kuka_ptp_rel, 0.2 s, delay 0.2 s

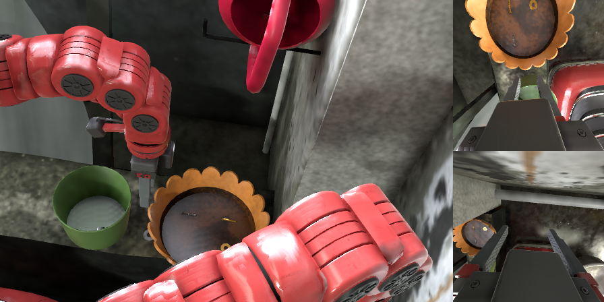R joints -4 23 -17 7 -11 -33 35, 621 109 540, 0 0 -100, 0 -100 0, 80. L joints 31 -1 28 30 59 -35 -4, 331 361 393, -2 -3 -100, 3 -100 3, 32. Torso joints 384. Camera 455 -161 1271, 0 58 -81, 99 12 9

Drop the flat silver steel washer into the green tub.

L: PTP_REL {A1 -0.01, A2 -0.06, A3 0.03, A4 0.07, A5 -0.25, A6 0.08, A7 0.17}
